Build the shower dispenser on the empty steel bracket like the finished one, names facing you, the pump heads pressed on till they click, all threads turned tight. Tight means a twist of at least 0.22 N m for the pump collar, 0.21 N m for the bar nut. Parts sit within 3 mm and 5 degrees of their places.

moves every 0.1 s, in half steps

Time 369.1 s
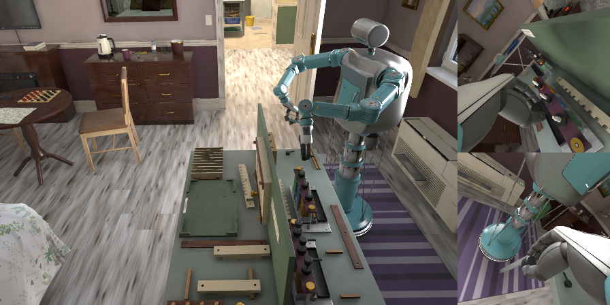C532 R599739725496600503584505446022t515527624i521563625m504564626e615663787 L582702560504600500499500600021t516471625i521435625m504434625e653654575

hold
hold
hold
Lt499493498
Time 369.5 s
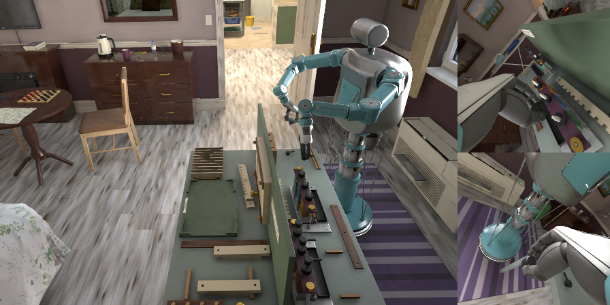C532 R599739725496600503584505446022t515527624i521563625m504564626e615663787 L582702560504600500499500600021t516471625i521435625m504434625e653654575

hold
hold
L498520504
L497540506502502500500
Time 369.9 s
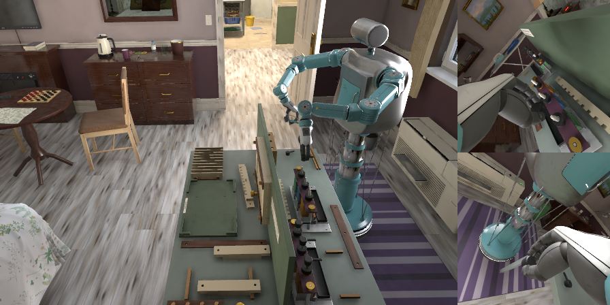C532 R599739725496600503584505446022t515527624i521563625m504564626e615663787 L582703560504600500499500600021t515471624i521435625m504434625e653654575

L497542506
L498530502
L500518500
L500510500
